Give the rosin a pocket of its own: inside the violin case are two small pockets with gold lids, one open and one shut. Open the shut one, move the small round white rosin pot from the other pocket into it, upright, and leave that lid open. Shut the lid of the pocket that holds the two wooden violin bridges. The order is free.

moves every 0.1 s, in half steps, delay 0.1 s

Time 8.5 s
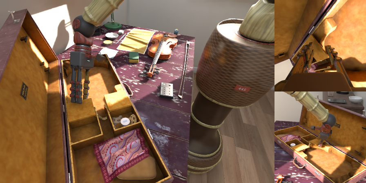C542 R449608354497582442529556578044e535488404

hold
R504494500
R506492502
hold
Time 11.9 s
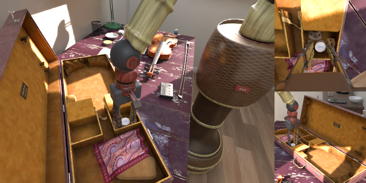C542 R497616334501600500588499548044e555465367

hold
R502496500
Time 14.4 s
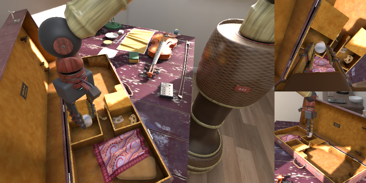C542 R462603323501600500555499584037e545482367

R496504498500496502500
R504496502
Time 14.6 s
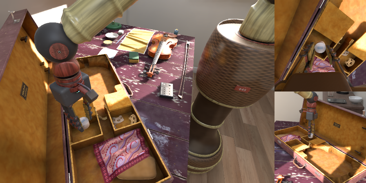C542 R460605323501600501552499585037e544487366

hold
hold
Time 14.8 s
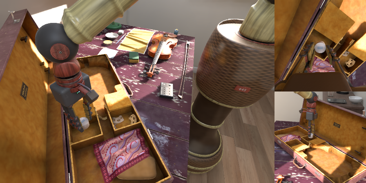C542 R460605323500600500552500585037e544487366

hold
hold
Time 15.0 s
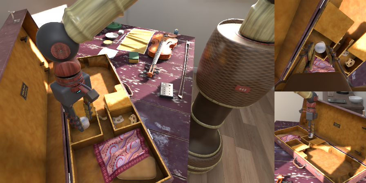C542 R460604323500600500552500585037e544487366

R502496502
R502496502
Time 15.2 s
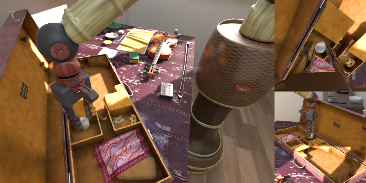C542 R460605323500600500552500585037e544487366

hold
hold
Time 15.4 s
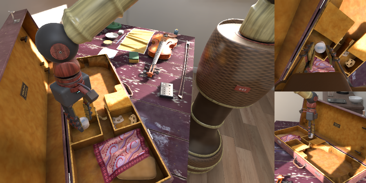C542 R460605323500600500552499585037e544487366

hold
R504516500
R504536500
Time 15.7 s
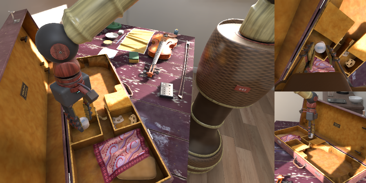C542 R460605323500600500552500585037e544487366

R506548500
R504542500
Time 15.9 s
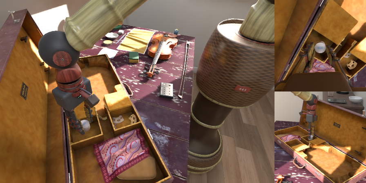C542 R460610323501600500552499585037e543491366

R504534500
R504526502498500502510
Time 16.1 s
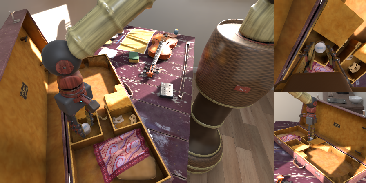C542 R461615323501600501552499585037e543494365

R504510502498500502506
hold
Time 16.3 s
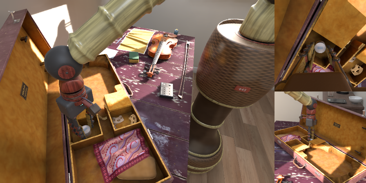C542 R460618322500600500552500585037e543497365

R504496502
hold
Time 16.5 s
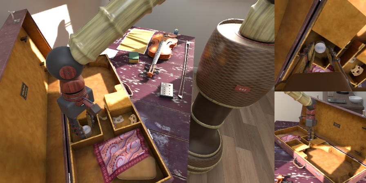C542 R461618323500600500552500585038e543497365

hold
hold
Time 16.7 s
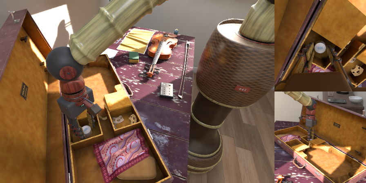C542 R460618322500600500552500585043e543497365

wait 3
R504494502
hold
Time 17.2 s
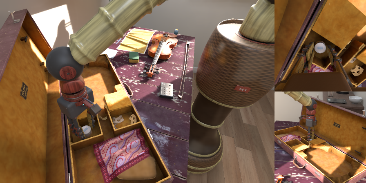C542 R461618323500600500552500585043e543497365

R504494502
R504494502
hold
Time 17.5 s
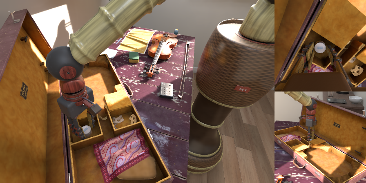C542 R461618323500600500552500585043e543497366

R504490502
R504472502
R504446502
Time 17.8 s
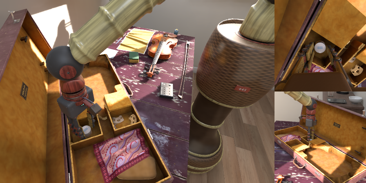C542 R461617323500600500552500585043e543496366

R504416510494494500500
R511406524488486498500
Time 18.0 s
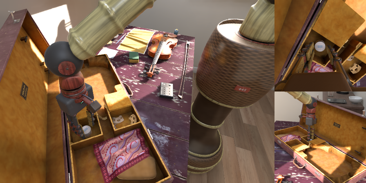C542 R461613323500600500552500585043e543492366

R518424555480480497500
R529456583476476495500
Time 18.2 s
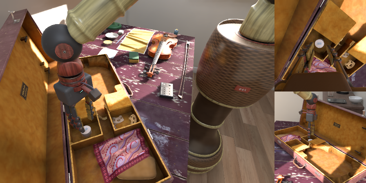C542 R461604324500600496549504587043e544483369

R533480601474474495500
R531486601474472495500
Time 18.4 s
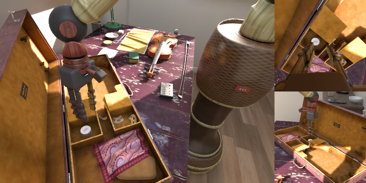C542 R464599332502599488541510590043e545473376

R529492595474472495500
R527496589474472495500
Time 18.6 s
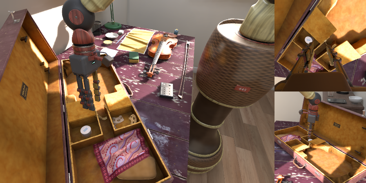C542 R467598343505598479533519593043e544468384

R523500581472472495500
R520506575472472495500
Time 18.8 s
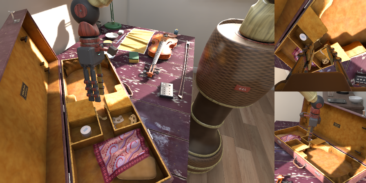C542 R469597352509595470524527593043e543466392

R518512569474474495500
R516520559476474497500
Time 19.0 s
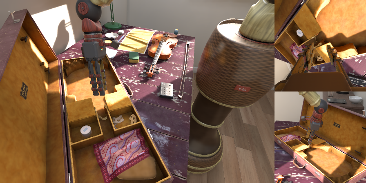C542 R471598359514591462515536592043e542468399

R515532530478478499500
R518544501482482501500
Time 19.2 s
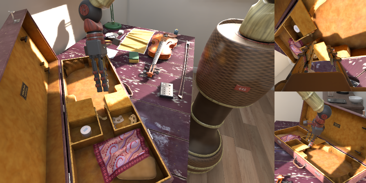C542 R472600366518588455507544590043e540471405

R519538481486486504500
R515522476488488504500
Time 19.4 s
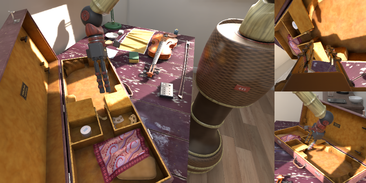C542 R473605366522584451501550586043e538477407

R510506484492492504500
hold
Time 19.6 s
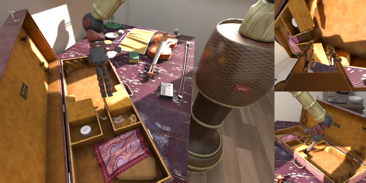C542 R475608363523582448497554584043e537480407

hold
hold
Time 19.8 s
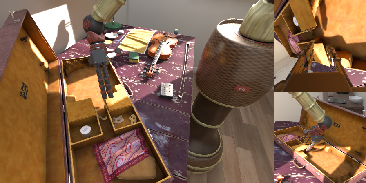C542 R475608363523582447495555583043e537480407

R508480490508498504500
R513462476516494510500
